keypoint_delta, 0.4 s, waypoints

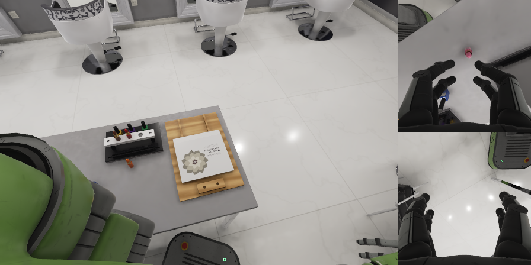R 572 683 9, 0 100 0, -96 0 27, 126, tips 18 -74 147, 18 74 147, -18 74 147, -18 -74 147. L -575 724 128, 1 100 0, -97 1 26, 36, tips 18 26 146, 18 -26 147, -18 -26 147, -18 26 147. Base. Head 16 56. Camera 834, 0 83 56, 100 0 0

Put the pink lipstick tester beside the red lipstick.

R500500500500500500500500500i500500500m500500500r500500500 L497504493495500503503500498t500500500i500499500m500500500r500500500 B500500500
